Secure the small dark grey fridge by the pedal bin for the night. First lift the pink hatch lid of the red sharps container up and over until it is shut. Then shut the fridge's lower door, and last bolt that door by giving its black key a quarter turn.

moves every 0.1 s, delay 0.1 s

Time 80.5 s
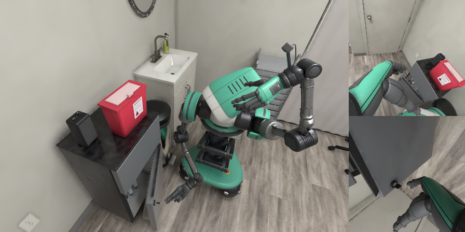C542 R492791378429482432465593513096t515488623i523606624m506606626r490540566l479539560e513764483 L564604398442558557557480580096t515512623i521394624m504394625r487393622l472396602e634652382

R484481499510500499500t500505502i500496501m500496500
R477475498515500498500t500505502m500499500
R472476496518500498500t500515503i500493502m500494501r500500498l500500498e487496489
R469486496519500498500t499502500i500496500m500497500r500500499l501500500e485495485
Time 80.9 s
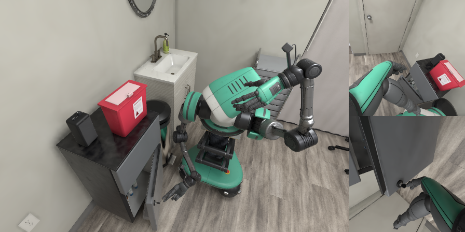C542 R485784378428493431467591525095t516493625i523602625m506603626r490540566l479539560e510763482 L564604398442558557557480580096t515512623i521394624m504394625r487393622l472396602e634652382

R468497496519501498500t499500499i500496500m500496500l500500501e491496483
R467503496519503497500t500498498m500497499r500500501l500500501e498496480
R468504496519505497500t500501499i500498499m500496499e498495475
R468504497519507497500t500504500i501497500m500496500e495492472
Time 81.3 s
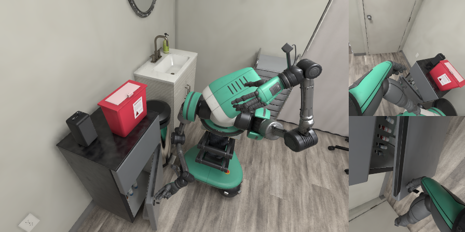C542 R472782376427515433471582549085t515497625i523596626m506598626r490540566l479539560e506762475 L564605398442558557557480580096t515512623i521394624m504394625r487393622l472396602e634652382

R468505498518507497500t500505500m500495500
R468504499518507496500t500505500i500495500m500495500
R468505501518507496500t500504500m500495500
R469504502518507495500t500504500m500495500
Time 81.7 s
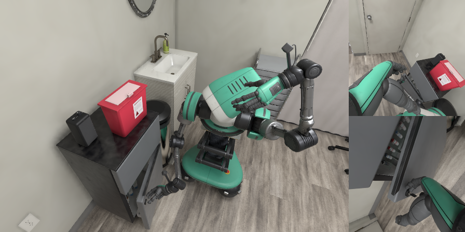C542 R458785376423535447481567572075t515503624i524592626m506592625r490540566l479539560e504758464 L564605398442558557557480580096t515512623i521394624m504394625r487393622l472396602e634652382

R469504503518507495500t500505500i500496500m500495500
R469503504517506495500i500496500m500495500e498484472
R472503506514506495500t500504500i500496500m500495500e500486476
R477503507509505497500t500504500i500496500m500495500e497489485
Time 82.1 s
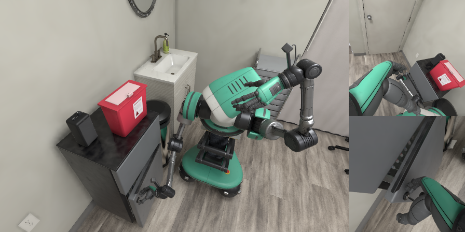C542 R445787378422552466493547588064t515508624i523587626m506586625r490540566l479539560e502751452 L564605398442558557557480580096t515512623i521394624m504394625r487393622l472396602e634652382

R479502508505504499500t500504500i500495500m500495500
R482501509502503499500t500504500m501495500
R486501508500503500500t500504500i500495500
Rt500508499m500496499r500500499l500500499
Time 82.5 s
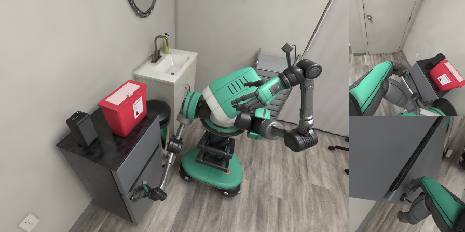C542 R436789382422557476500539592054t515512624i523581626m506580625r490540566l479539560e500748447 L564605398442558557557480580096t515512623i521394624m504394625r487393622l472396602e634652382

Rt501520497i501492499m499490498r500500497l501500497
Rt500501500i502501500m500501500r500500501l501500500
Rt500495501m500503501r500500501l500500501
R499501500t499493501i502503501m500503501
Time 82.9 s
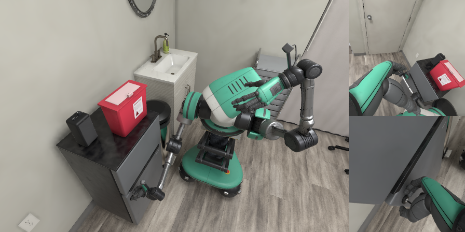C542 R435789383421557477502539592032t516526623i523573624m506573624r490540564l479539558e499748447 L564605398442558557557480580096t515512623i521394624m504394625r487393622l472396602e634652382

R501505500i502503501
R503508500t500503500i501499501m500496500
R503510499t501509499i500498500m500497499
R503509499t501520496i499491498m500492498r500500497l501500497
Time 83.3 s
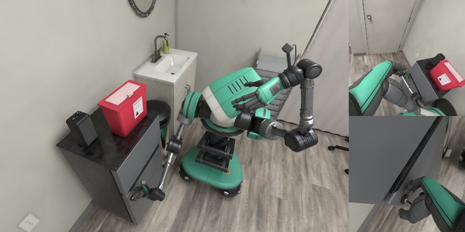C542 R436791383421557477502539592041t515519624i524574625m506575625r490540566l478539560e500748447 L564605398442558557557480580096t515512623i521394624m504394625r487393622l472396602e634652382

R503508499t503533489i498484496m500485495
R503508500t499496501i500501501m500501501r500500501l500500501
R502507500t499489504i501502502m500501502l500500502
R501507500t499492504i501503501m500502502r500500502
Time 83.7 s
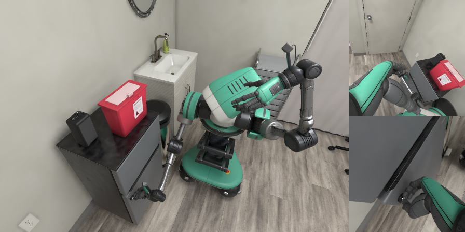C542 R437795382421557477501540592014t516537621i523566624m506567623r490540565l479539558e501748446 L564605398442558557557480580096t515512623i521394624m504394625r487393622l472396602e634652382

R500506500t500495502i501500500m500501501
R500505501t500503501i500496501m500496501
R500504501i500497501
R500503501t500505500i500496500m500492500
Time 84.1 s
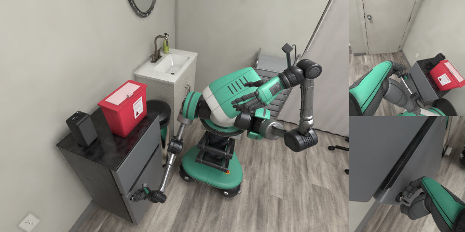C542 R437797382421557477501540592023t515529624i524566625m506568625r490540566l479539559e501748446 L564605398442558557557480580096t515512623i521394624m504394625r487393622l472396602e634652382

R500502500t500504500i500494500
Rt500505500i500494500m500494500
R501500500498500500500t500504500i500494500m500495500
R501500501496500501500t500505500i500493500m500495500
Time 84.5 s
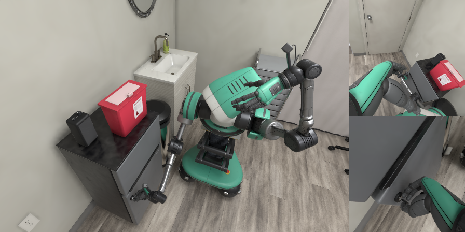C542 R437798382421557476501540592009t515535625i524559626m506559626r490540566l479539559e502748446 L564605398442558557557480580096t515512623i521394624m504394625r487393622l472396602e634652382

R500501502495500502500t499499500i500494500m500495500
R500501501493500503500i500494499
R500502501491500504500t502521492i498492496m500492496r500500499l500500499e499508514
R500502500488500506500t504538482i496486493m499485491r500500497l500500497
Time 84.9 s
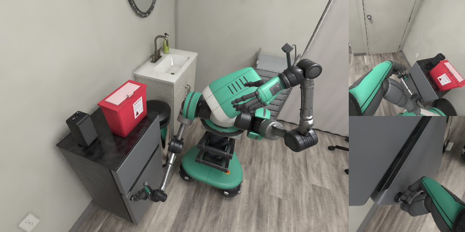C542 R437798383420553473500546589007t515533625i524553626m506556626r490540566l479539559e502750449 L564605398442558557557480580096t515512623i521394624m504394625r487393622l472396602e634652382

R500503500484500507500t507548471i495483490m498480486l501500497
R501504501482499507500t506544473i495482490m498479487r500500497
R500504501481499508500t505542475i495479489r500500497l501501498
R499504500481500508500i495477489m498483490l501501498
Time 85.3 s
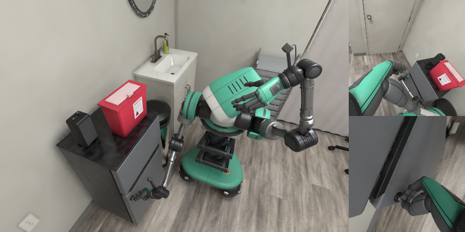C542 R437799383415539464496563578000t517540624i524554625m506553624r490540563l479539557e503755457 L564605398442558557557480580096t515512623i521394624m504394625r487393622l472396602e634652382

R499504499480501506500i495477488r500500497l500500498e501507518
R499504498480501505500i495476488r500500497l500500498e500506516
R498503498480501505500e501506515
R498503498480501505500t503539476r500501498l500501498
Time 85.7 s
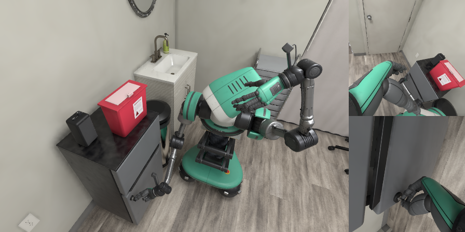C542 R438799383412520458491581558000t518540624i523555626m507553624r491540559l479540554e504758465 L564605398441558557557480580096t515512623i521394624m504394625r487393622l472396602e634652382

R498503498480501504500
R498502498480501504500
R498502497480500504500t502540476i494477488r499501499l500501499
R498502497480500505500
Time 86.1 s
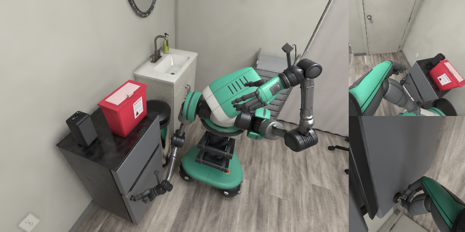C542 R438800383410502457486593533000t518540624i524554625m507553624r491541558l479541552e506761471 L564605398442558557557480580096t515512623i521394624m504394625r487393622l472396602e634652382

R498502497479500505500e498501509
R497501496481500504500t502539476r500501499
R497501496484499503500
R497500496487499503500
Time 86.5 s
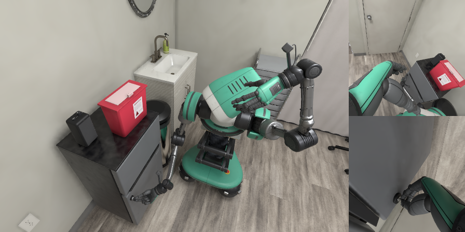C542 R438800383410485460481598507000t518541623i524554625m507553624r490542557l478541551e507762475 L564605398442558557557480580096t515512623i521394624m504394625r487393622l472396602e634652382

R497500496489499503500
R497500496492499503500
R498499496495499502500
hold
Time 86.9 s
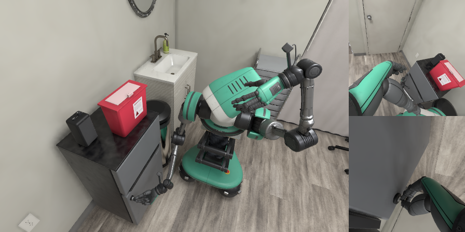C542 R438801383411476462477597491000t517540624i524553625m507553624r490542556l478541551e507762476 L564605398442558557557480580096t515512623i521394624m504394625r487393622l472396602e634652382

hold
Rt502535481i495482491m498486492r500501499
Rt500516494i498492497m499494497
Rt500499500i499500500m500501500r500499500
Rt500499500i499501500r500499500
R498498497t500499499i500502499m500502500
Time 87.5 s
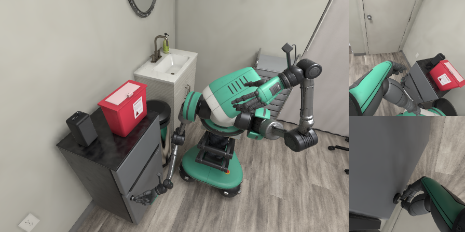C542 R438801383411475462477597490001t517538624i524554625m507554624r490542556l478542551e507762477 L564605398442558557557480580096t515512623i521394624m504394625r487393622l472396602e634652382

Rt500499499i500502499m500502500
Rt500496500i500505500m500505500r500500501
R500499500t499492501i500510501m500510501r500500503l501498503
Rm500510501r500499503l500498506
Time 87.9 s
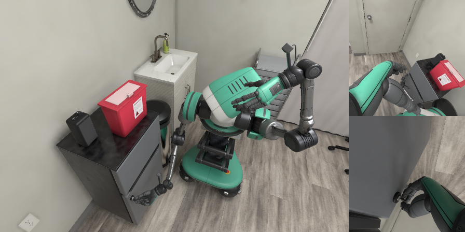C542 R437800382411474462476597489008t517535624i524558625m507558624r490542557l478541551e507762476 L564605398442558557557480580096t515512623i521394624m504394625r487393622l472396602e634652382

Rt499495500i500505500m500505501r500499506l500499504
Rt499498500i499500500m500500501l500500502
R507499497t499497500i500502500m499501501l500500502e498499499
R516499494501500500500i500501500r500500502e496499497
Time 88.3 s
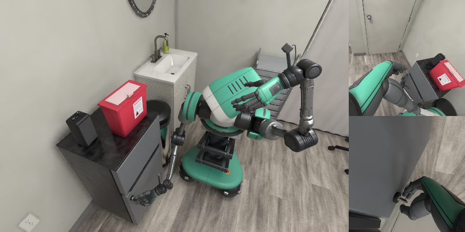C542 R437800382411474462476597490021t515529624i524565626m507565625r490541563l478540556e507762476 L564605398442558557557480579096t515512623i521394624m504394625r487393622l472396602e634652382

R525497492503500499500t500495500i500505500m500505500r500500502e500499496
R532495492505500497500t500499500i500501500m500501500r500500502l501500502e502500497
R538491494509500496500t500494500i500506500m500505500r500500502e506501498
R541488498514500494500t500499500i500501500m500501500e511503498
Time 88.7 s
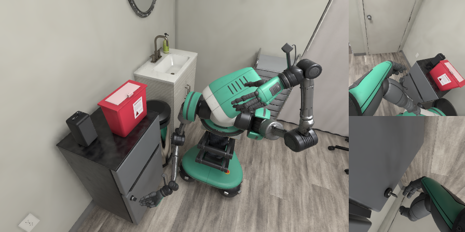C542 R451799379411480460480598497029t515525624i524569626m506569626r490541565l479539559e507762475 L564605398442558557557480580096t515512623i521394624m504394625r487393622l472396602e634652382

R541486499515500493500t500493500i500506500m500506500e516503496
R538486499515500494500t500499500i500501500m500501500e517502493
R531488499512500496500t500494500i500506500m500506500
R522491499508501497500t500494500i500506500m500506500
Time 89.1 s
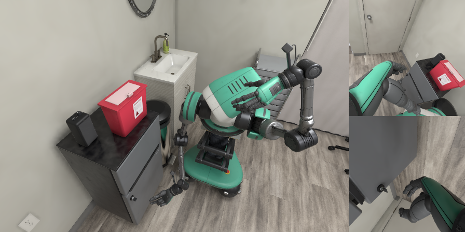C542 R465795378410495457488598515037t515521624i524573626m506573626r490541566l479539559e512763474 L564605398442558557557480580096t515512623i521394624m504394625r487393622l472396602e634652382

R512495499505501498500
hold
R500499500500500500500
hold
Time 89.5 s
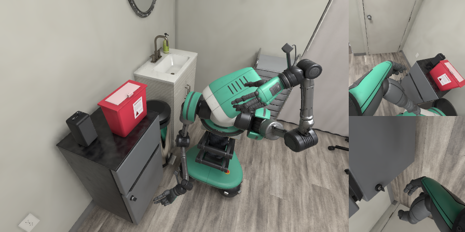C542 R469793378409500458490597521049t515515624i524579626m506579626r490541566l479539559e515763471 L564605398442558557557480580096t515512623i521394624m504394625r487393622l472396602e634652382

R500500501
hold
hold
hold
hold
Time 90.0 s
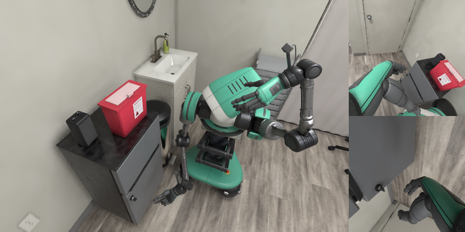C542 R469793378409500458490597521049t515515624i524579626m506579626r490541566l479539559e515763472 L564605398442558557557480580096t515512623i521394624m504394625r487393622l472396602e634652382

hold
hold
hold
hold
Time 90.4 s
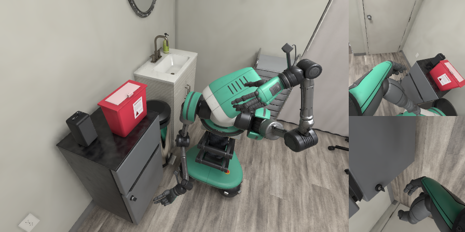C542 R469793378409500458490597521049t515515624i524579626m506579626r490541566l479539559e515763472 L564605398442558557557480580096t515512623i521394624m504394625r487393622l472396602e634652382

hold
hold
hold
hold
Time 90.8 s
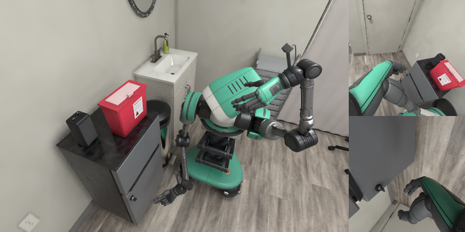C542 R469793378409500458490597521049t515515624i524579626m506579626r490541566l479539559e515763472 L564605398442558557557480580096t515512623i521394624m504394625r487393622l472396602e634652382

done
